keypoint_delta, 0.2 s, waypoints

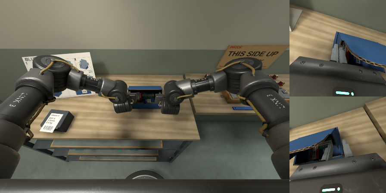R 113 576 466, 0 59 81, 100 3 -2, 30. L -102 586 483, 0 58 81, 100 -2 2, 2. Base. Head 0 52. Camera 712, 0 79 62, 100 0 0

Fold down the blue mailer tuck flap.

R532486493485505493493516490 L499498502497504496506504497 B500500500
